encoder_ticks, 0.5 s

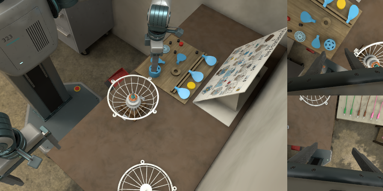R joints 104 52 -81 117 -73 104 -113, 507 -268 237, 0 0 -100, 0 -100 0, 128. L joints 96 62 -88 123 97 -94 -79, 491 327 129, 0 -1 -100, 65 -76 0, 70. Torso joints 639. Base. Camera 841 -210 952, -29 40 -87, 78 63 3
3231,2638,1126,3374,1217,3227,767,128,3141,2758,1046,3445,3146,974,1155,70,639,0,0,2048

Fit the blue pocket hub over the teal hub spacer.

3231,2637,1126,3374,1217,3228,767,128,3094,2805,1030,3453,3091,1009,1106,70,639,0,0,2048
